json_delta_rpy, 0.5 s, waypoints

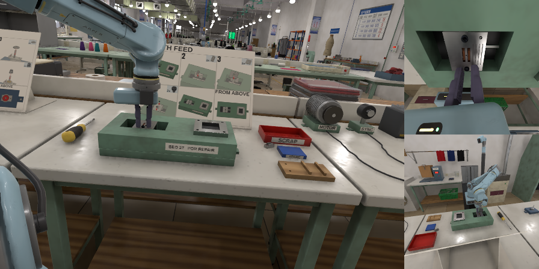R 566 -28 77, -1 0 -100, 23 -97 0, 15. Base. Camera -56 -173 298, 93 -1 -36, 3 -100 8

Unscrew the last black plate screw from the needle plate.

{"arm": {"position": {"x": -6.7, "y": 3.1, "z": -0.9}, "rotation": {"roll": -0.3, "pitch": -0.4, "yaw": -67.8}}, "base": {"forward": 0.0, "left": 0.6, "turn_left": 0.0}}
